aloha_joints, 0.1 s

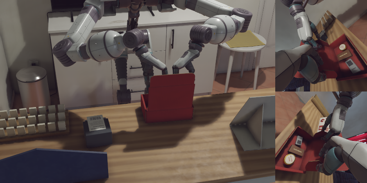R joints 94 34 -53 102 61 -74 -22, 813 -49 977, 36 -15 -92, 35 94 -2, 32, tips 21 31 153, 30 83 154, 6 83 155. L joints 109 45 -74 100 77 -58 -27, 821 103 977, 38 12 -92, -27 96 2, 35, tips 21 -29 154, 30 -84 154, 5 -85 155. Torso joints 391. Base. Camera 2258 -397 1902, -83 15 -54, 18 98 0
[1.897, 0.780, -1.289, 1.751, 1.341, -1.005, -0.474, 0.30, 0.021, -0.029, 0.154, 0.030, -0.084, 0.154, 0.005, -0.085, 0.155, 1.634, 0.588, -0.923, 1.775, 1.061, -1.283, -0.379, 0.27, 0.021, 0.031, 0.153, 0.030, 0.083, 0.154, 0.006, 0.083, 0.155, 0.391, 0.000, 0.000, 0.000]

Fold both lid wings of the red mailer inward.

[1.895, 0.782, -1.287, 1.752, 1.345, -1.001, -0.486, 0.26, 0.023, -0.033, 0.153, 0.030, -0.085, 0.154, 0.005, -0.087, 0.155, 1.634, 0.589, -0.922, 1.775, 1.065, -1.282, -0.385, 0.28, 0.022, 0.030, 0.153, 0.030, 0.083, 0.155, 0.006, 0.084, 0.155, 0.391, 0.000, 0.000, 0.000]
